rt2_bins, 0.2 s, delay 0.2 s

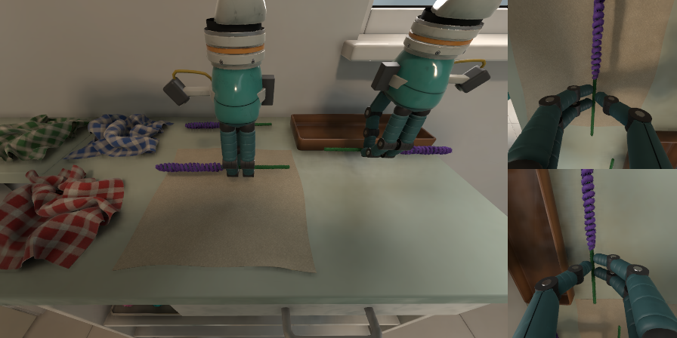R 466 -207 857, 11 -1 -99, -99 4 -11, 2, tips 0 -9 144, 12 10 146, -12 10 146. L 422 19 851, 1 0 -100, 100 -2 1, 2, tips 0 12 145, 12 -7 146, -12 -7 146. Base. Head 0 42. Camera 192 0 1049, 74 0 -67, 0 -100 0

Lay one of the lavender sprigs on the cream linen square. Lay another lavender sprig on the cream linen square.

0 128 128 128 128 128 128 255 128 128 128 128 128 128 128 128 128 114 128 124 128 128 128 255 128 128 128 128 128 128 128 128 128 128 128 128 128 128
